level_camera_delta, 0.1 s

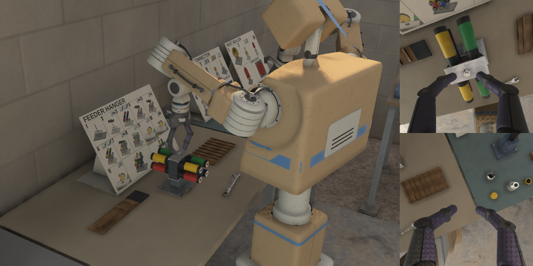R 310 652 1782, -21 94 27, 80 0 60, 34, tips 0 -26 146, 0 25 146. L -45 744 1448, 0 100 0, 69 0 72, 37, tips 0 27 147, 0 -26 147. Base. Camera 894, 2 43 90, 100 -4 0

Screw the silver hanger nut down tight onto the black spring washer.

R500500500500500500499t500500500i500499500 L487463485502500502502t500499500i500499500 B500500500
